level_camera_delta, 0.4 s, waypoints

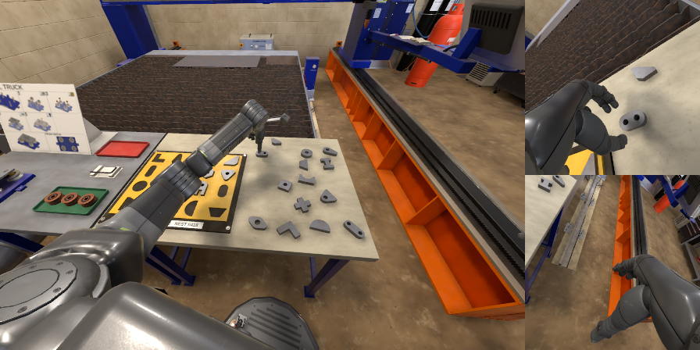R 486 330 87, 0 100 0, 34 0 94, 96, tips 15 -12 123, 21 106 124, 4 106 125, -13 107 122, -28 104 102. L -21 467 618, -1 100 0, 6 0 -100, 46, tips 15 -16 125, 24 -77 126, 6 -77 126, -10 -41 66, -21 -39 59. Base. Head 20 45. Camera 1391, -1 73 68, 100 1 0

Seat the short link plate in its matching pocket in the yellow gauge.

R500500500500500500500t500500500 L512522506500516499501t501500500i500500500m500500500r500500500l501500500 B500500500
